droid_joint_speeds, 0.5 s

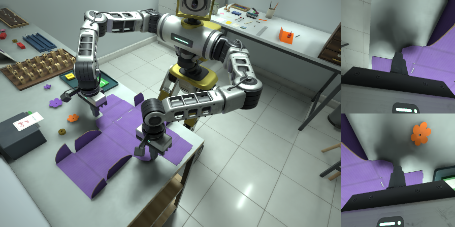R joints 99 17 -106 67 -78 84 -132, 543 -101 35, 0 -5 -100, 0 -100 5, 0. L joints 97 33 -101 74 -85 87 -140, 542 208 36, 0 5 -100, 0 -100 -5, 0. Torso joints 325. Base. Camera 820 420 618, -59 -36 -72, -59 80 9

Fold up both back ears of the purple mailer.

[-0.10, 0.07, 0.03, 0.03, -0.01, -0.14, -0.03, 1.00, -0.11, 0.05, 0.04, -0.02, 0.03, -0.13, -0.07, 1.00, 0.000, 0.000, 0.000, 0.000]
